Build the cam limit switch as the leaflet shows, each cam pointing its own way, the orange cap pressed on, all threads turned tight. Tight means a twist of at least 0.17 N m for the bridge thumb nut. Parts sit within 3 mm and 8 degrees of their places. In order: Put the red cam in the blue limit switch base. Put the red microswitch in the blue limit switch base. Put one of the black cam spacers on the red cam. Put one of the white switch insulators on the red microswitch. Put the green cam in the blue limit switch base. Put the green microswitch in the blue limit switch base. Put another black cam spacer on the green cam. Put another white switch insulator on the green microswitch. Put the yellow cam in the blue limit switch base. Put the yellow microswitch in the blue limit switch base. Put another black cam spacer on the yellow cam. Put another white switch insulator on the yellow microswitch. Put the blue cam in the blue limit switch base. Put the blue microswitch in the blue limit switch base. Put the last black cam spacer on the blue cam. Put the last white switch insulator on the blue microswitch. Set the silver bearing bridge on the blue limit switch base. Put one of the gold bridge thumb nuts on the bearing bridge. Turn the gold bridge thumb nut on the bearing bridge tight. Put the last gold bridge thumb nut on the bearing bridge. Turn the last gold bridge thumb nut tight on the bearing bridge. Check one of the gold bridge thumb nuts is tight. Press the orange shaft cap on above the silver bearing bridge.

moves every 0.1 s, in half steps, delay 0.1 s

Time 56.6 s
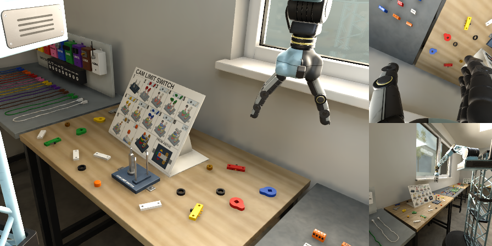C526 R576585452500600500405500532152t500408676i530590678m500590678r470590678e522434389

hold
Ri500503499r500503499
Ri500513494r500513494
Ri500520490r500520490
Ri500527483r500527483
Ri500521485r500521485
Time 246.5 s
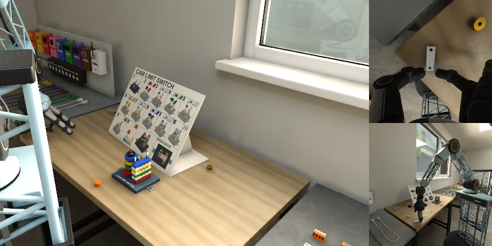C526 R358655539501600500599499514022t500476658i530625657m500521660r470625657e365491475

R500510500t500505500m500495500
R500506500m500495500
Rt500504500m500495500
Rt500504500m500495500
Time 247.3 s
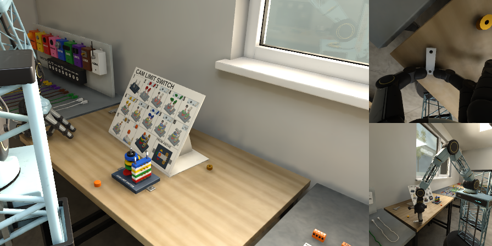C526 R359658540500600500599500514013t500480658i530624658m500516660r470623658e365491476

Rt500504499i500493505r500492506
Rt500505498i500495504m500494497r500492506
Ri500495503r500492506
R500496500i500496503m500493497r500492505
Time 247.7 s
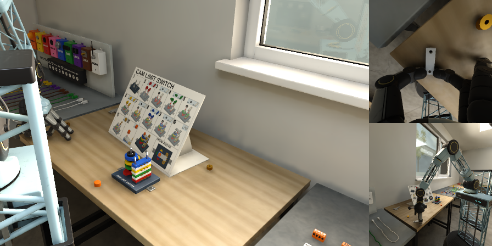C526 R359657540501600500599499514012t500480658i530613667m500516660r470613666e364491476

R500484500r500492505
R506470494500496502500i500494504r500493504
R519456489500490502500i500497502r500492504
R543452476500476502500
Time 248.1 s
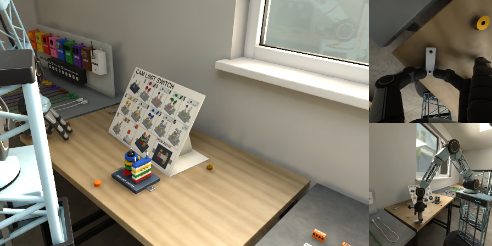C526 R359654539501600500599499515012t500480658i530608670m500515660r470605671e366488473

R568458459500462500500i500499500r500493503
R591464446498450500500r500493503
R599466439498444500500i500498501
R603466439498442500500i500495503
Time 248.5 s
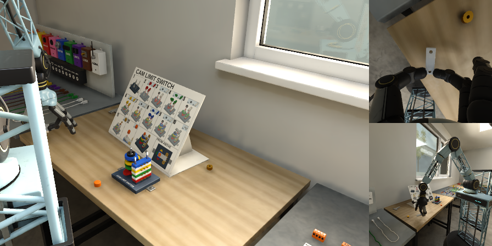C526 R374645531500600500591500542012t500480658i530606671m500515660r470596675e381478466

R603466437500444500500
R603466439498444500500
R601468439498444500500
R597470443498446500500
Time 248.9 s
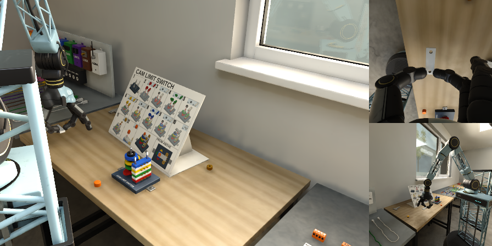C526 R394638519500600501567500574012t500480658i530601674m500515660r470595676e398470456

R595470443500448500500
R593470444500448500500
R591470444498448498500
R589472446498450498500
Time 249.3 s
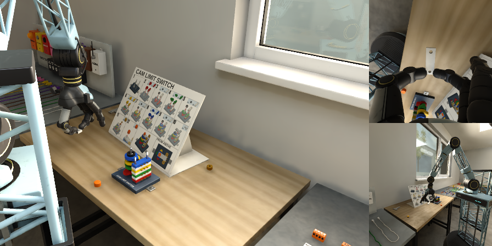C526 R414632508500600501536499593012t500480658i530601674m500515660r470595676e411464445

R587474446498452500500
R589480446498452500500e555486447
R589484446498450500500
R589488446498450500500
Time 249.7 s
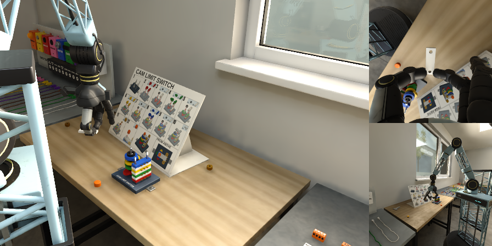C526 R431628497500600500502500600012t500480658i530601674m500515660r470595676e422461434

R589490446500450500500
R589494448500452498500
R589496448500450498500
R589498448498450500500
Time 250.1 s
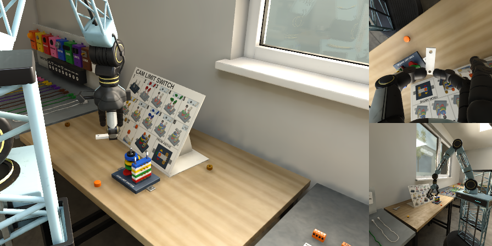C526 R447626488500600500472499596012t500480658i530601674m500515660r470595676e428460427

R589500446498450500500
R587500448500452500500
R576500454500458498500
R562502461500466498500
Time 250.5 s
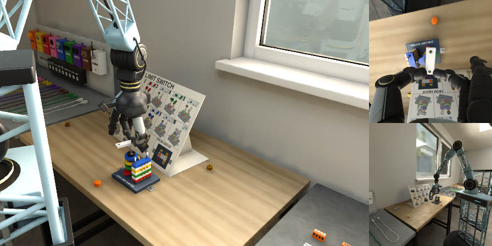C526 R467626477499600500438499578012t500480658i530601674m500515660r470595676e439460418

R539510476500478498500
R521512487500488500500
hold
hold
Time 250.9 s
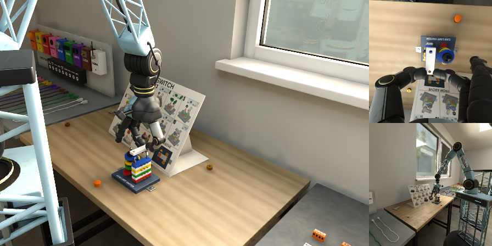C526 R475627472499600501427499569012t500480658i530601674m500515660r470595676e443461416

R498500500498500498500
R500500500
hold
hold
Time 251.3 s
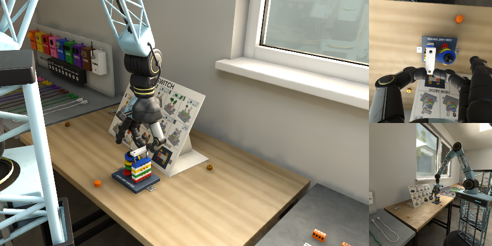C526 R475628472500600500427500568012t500480658i530601674m500515660r470595676e443461417

hold
R502502500502500500500
R504504500504500502500
R502506500
R500508500
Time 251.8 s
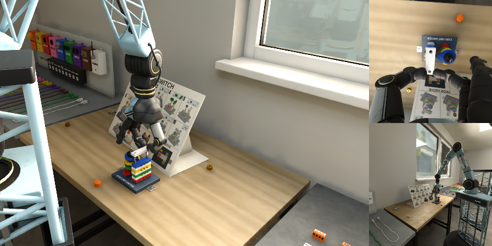C526 R475628472499600501427499569012t500480658i530601674m500515660r470595676e444462416

R500510500
R500512500
R500514500
R500516500
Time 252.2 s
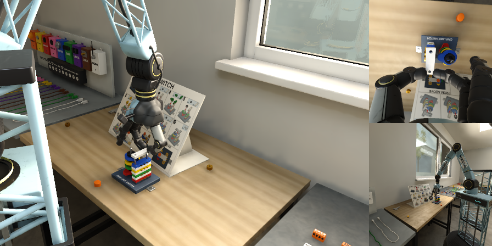C526 R475630472499600501427499568012t500480658i530601674m500515660r470595676e445462417

R500516500
R500514500
hold
hold
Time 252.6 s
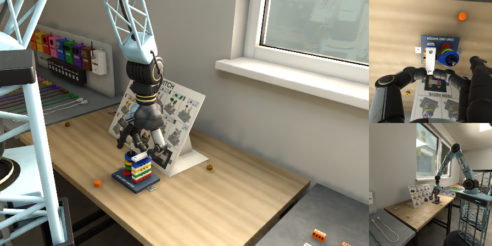C526 R475633472499600501427499569013t500480658i530601674m500515660r470595676e447464419

hold
hold
hold
R500508500
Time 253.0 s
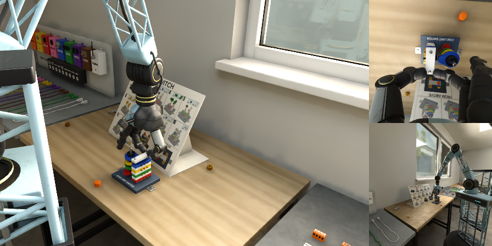C526 R475633472499600501427499568012t500480658i530601674m500515660r470595676e447464420

R502516500
R502518500
R502512500500502500500t500504498m500495498
Rt500501499m500498499
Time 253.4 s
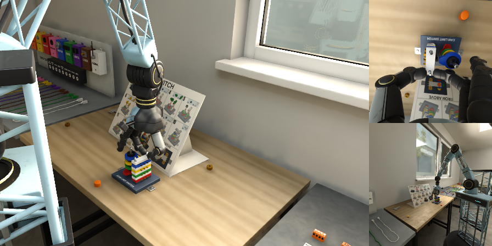C526 R475636472499600501427499568012t500480658i530601674m500516660r470595676e449465422

Rt500499500m500500501
Rm500501500
Rt500498500
Rt500498500m500502500
Rt500496500m500504500
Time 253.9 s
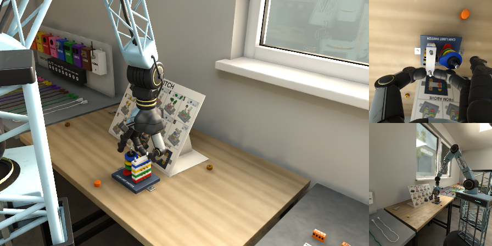C526 R475636472499600501428499569015t500478658i530601674m500517660r470595676e449466422

Rt500497500m500504501
Ri500503498m500504500r500504498
Rt500500501i500513492m500502500r500515492
R498492500t500501500i500518488r500517491
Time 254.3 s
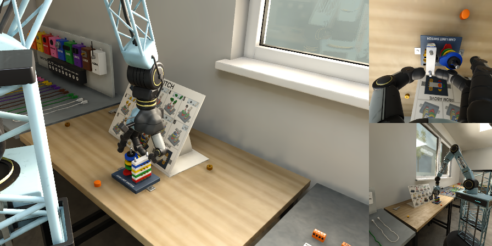C526 R475636472499600501428499569022t500476658i530606671m500521660r470600674e449466422

R498478500t500501500i500516488r500516490
R498460502t500497500i500510491m500503500r500514490
R498440504500498500500t500497500i500505496r500512491e468474460
R483440523500490500500i500505496
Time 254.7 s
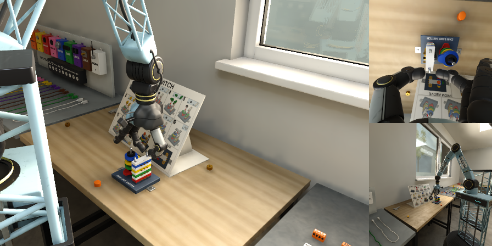C526 R475629473500600501427499569025t500475658i530618663m500523660r470620661e445462417

R457456554500476500500r500505496
R434484587498464500500i500505496
R423500604498458500500
R417508608500456502500
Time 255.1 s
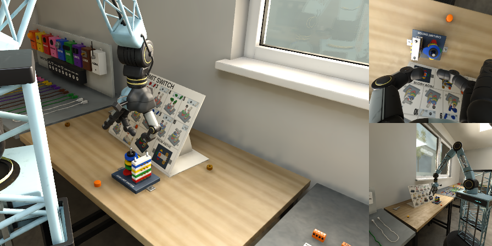C526 R464624487500600500414500552027t500474658i530623658m500524660r470624657e441462421

R417510608502454500500i500502498
R417510608500454500500
R417510608500454500500
R417510610500456500500e511536571
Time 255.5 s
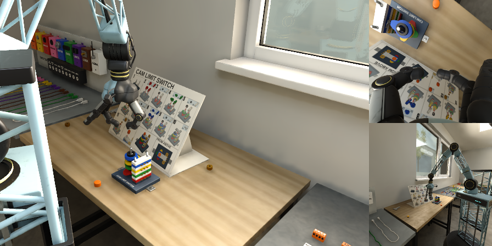C526 R446626509500600500402500522027t500473658i530623659m500524660r470624657e441467435

R417510608502456500500
R417510608502456500500
R417510608502454502500
R415510610502454500500
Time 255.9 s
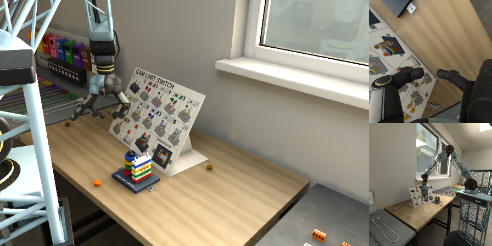C526 R429628530500600500400499491027t500473658i530623659m500524660r470624657e442475450

R417510608502454500500
R415510608502456500500
R417510608500456500500
R419510610502456500500
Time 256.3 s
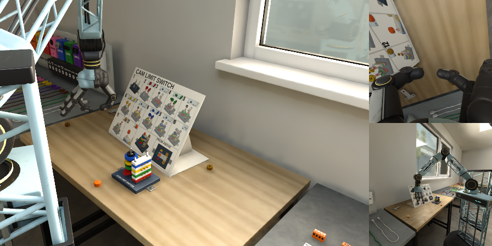C526 R412630552500600499408499460027t500473658i530623659m500524660r470624657e440487467

R417510610502454500500
R436516613502456500500
R468524621502458500500e494594578
R510536623502462500500e509604572
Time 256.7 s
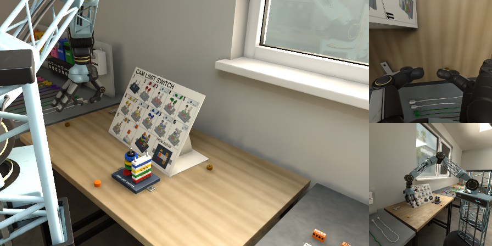C526 R399633574500600499425499434028t500473658i530623659m500524660r470624657e436503483

R548542614502468500500
R573544604504476500500
R588544594504482500500
R590540582504486498500
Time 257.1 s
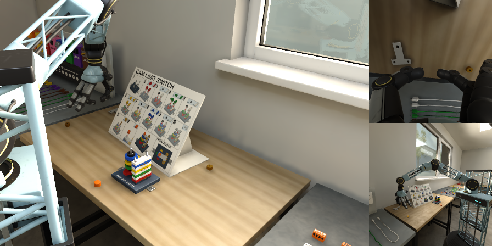C526 R410641596499600499439499421028t500473658i530623659m500524660r470624657e439524495

R583536570502488498500
R566526551504492498500i500503497
R546518534504496498500
R527508519502498498500
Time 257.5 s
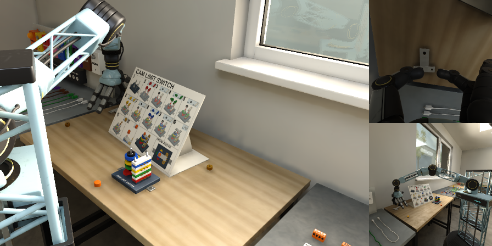C526 R424647607500600500444500417028t500473658i530623659m500524660r470624657e440538500

hold
hold
R500498500502500500500
hold
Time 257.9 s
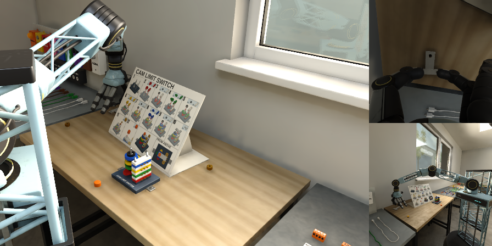C526 R425648608500600500445500417028t500473658i530622659m500524660r470624657e439540500

hold
hold
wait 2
R500512498
R500524498
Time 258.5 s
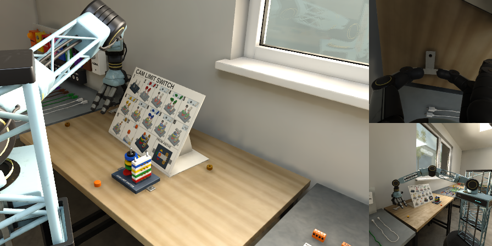C526 R425648609500600500445500417028t500473658i530622659m500524660r470624657e440539500

R498538498
R498540500
R498536498
R500524500t500502500i500502498m500498500
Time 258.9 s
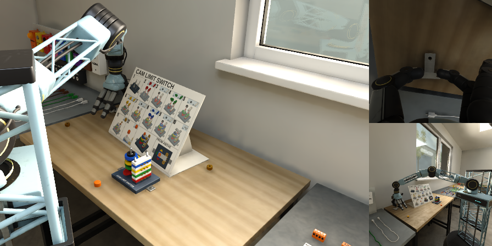C526 R425655608500600500445500417028t500473658i530622659m500524660r470624657e439544502

R500510500t500505500m500495500
R500504500
Rt500504500m500495500
Rt500498500m500495500
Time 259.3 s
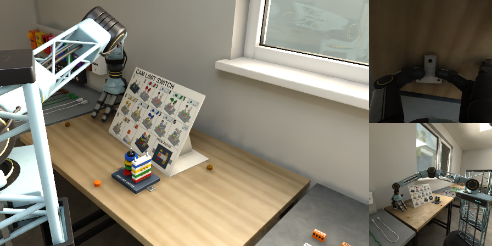C526 R425658608500600500445500417019t500477658i530621660m500520660r470624657e439545502

Rt500499500m500499500
Rt500501499i500501499m500496498r500497503
Rt500503499i500498502r500493506
Rt500504498i500496503m500496498r500493506
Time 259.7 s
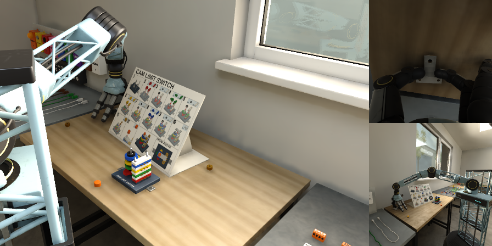C526 R425658608500600500445500417018t500476658i530621661m500518660r470623658e439544502

Rt500505498i500496503m500495498r500494505
Ri500495504r500493506
Rt500505498i500492506m500494498r500492506
R500494500
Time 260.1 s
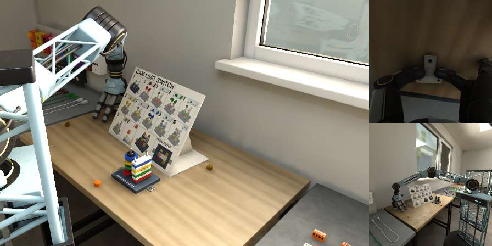C526 R425658608500600500445500417018t500477658i530616664m500518660r470616665e439544502

R500484500e506494494
R498468494500502498500i500496503m500493497r500497502
R495448482500506498500i500497502
R486432461502510500500
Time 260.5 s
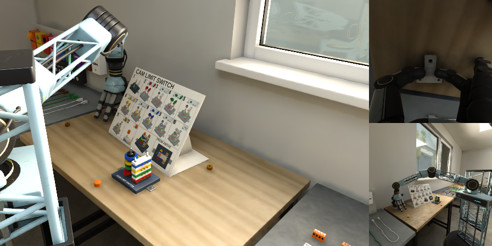C526 R424654608500600500444500417018t500477658i530609670m500518660r470607671e440540500

R479426435500516500500
R474422415500520500500
R469420406498522500500
R469420404498524502500i500499501
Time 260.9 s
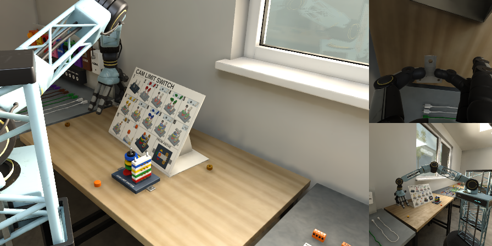C526 R420639594501600501435501424018t500477658i530607671m500518660r470606672e443517489

R469422404498524502500e503396430
R471422404498524502500
R469422402498524502500i500501499
R475428399498532502500
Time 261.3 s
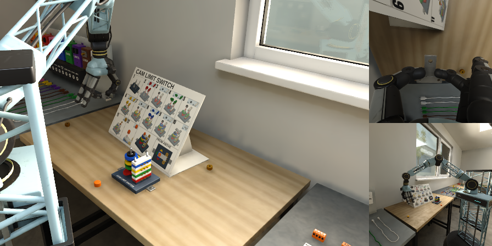C526 R415623575500600501423501436018t500477658i530606672m500518660r470606672e443496474

R487438393498544500500
R504448386498558500500i500497501
R516460383498570502500
R526472381498578502500i500495503
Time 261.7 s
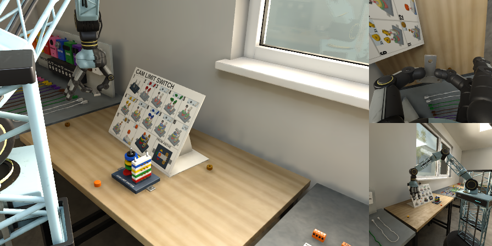C526 R413612554501600502407501464018t500477658i530605672m500518660r470606672e437477456

R536482382498584502500i500494503
R540488382498590502500e466440414
R546490382498592502500
R548492382498592502500i500497501
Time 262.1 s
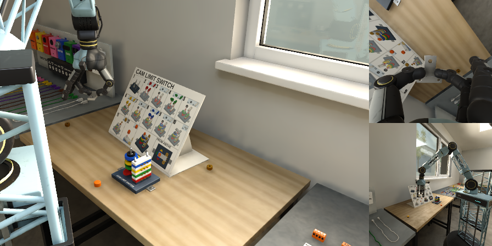C526 R420608530500600501403500523018t500477658i530598675m500518660r470606672e429464438

R546494382498592502500i500497501
R546498384498592500500
R552502386498592500500
R559510395498594500500
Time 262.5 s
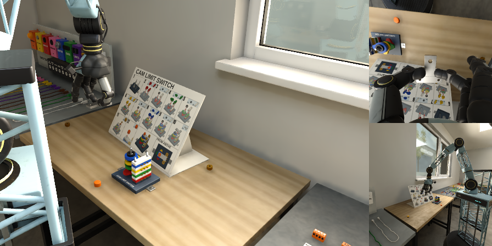C526 R430607507500600501436499577018t500477658i530595676m500518660r470606672e420456422

R569522403498596502500
R576534414498596500500
R584544422498594500500
R586550430498592500500
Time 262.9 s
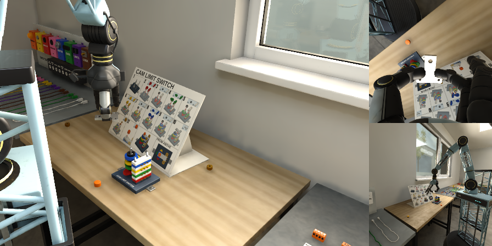C526 R445612488500600501498499600018t500477658i530595676m500518660r470606672e420455418

R585552434498588500500e541514516
R577548444498578498500e541514516
R564540453500566498500e535514516
R546532468500548498500
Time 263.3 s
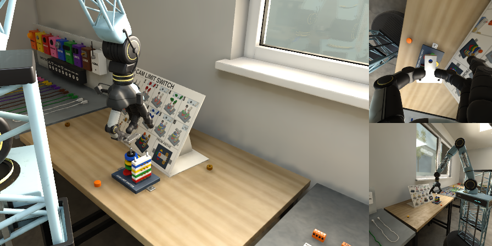C526 R461622476500600500554500584018t500477658i530595676m500518660r470606672e428457421

R527526481500528498500
R512520491498512498500
hold
R502502500500500500500
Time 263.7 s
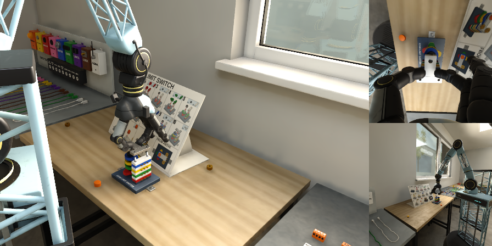C526 R466627472500600500569500573018t500477658i530595676m500518660r470606672e431459424

R500498502
hold
hold
hold
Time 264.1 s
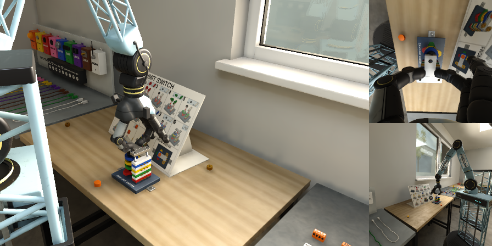C526 R466627472500600500569500573018t500477658i530595676m500518660r470606672e431459423

hold
R502502500500500496500
R504502500500498494500
R502504500
R502504500500500498500
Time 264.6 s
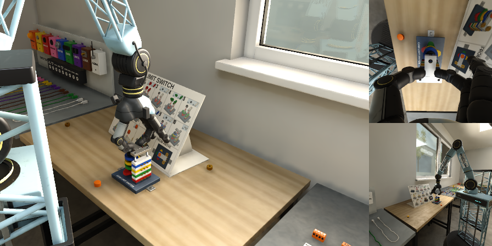C526 R467628472502600500568498573018t500477658i530595676m500518660r470606672e430459424

R500510500
R500514500
R498518500
R500518498
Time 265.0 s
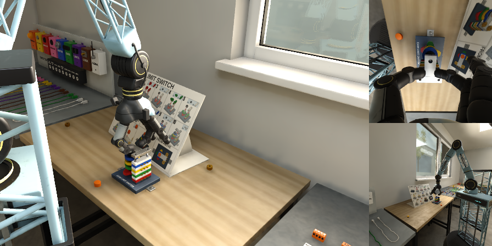C526 R467630472503600500568498573018t500477658i530595676m500518660r470606672e432460426

R500516498
R500514500
hold
hold
